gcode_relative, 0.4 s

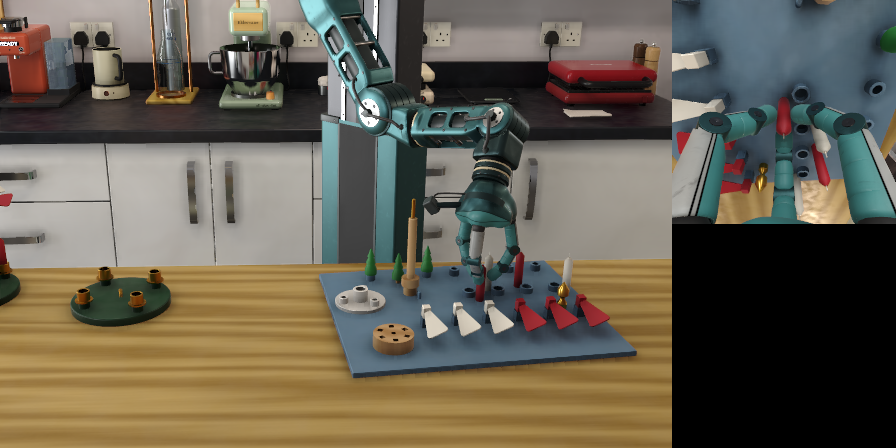R 169 499 61, 0 0 -100, -95 -31 0, 17, tips 0 -17 152, 15 8 152, -15 9 152. Base. Camera 1215 1168 600, -68 -65 -35, -69 72 1

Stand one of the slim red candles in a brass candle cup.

G91 G1 X0.0 Y0.1 Z1.8 A0.0 B0.0 C0.0 S11.0
M100 (thumb) 0.0 1.3 2.6
M100 (index) 1.4 1.3 2.6
M100 (middle) -0.1 0.3 3.4
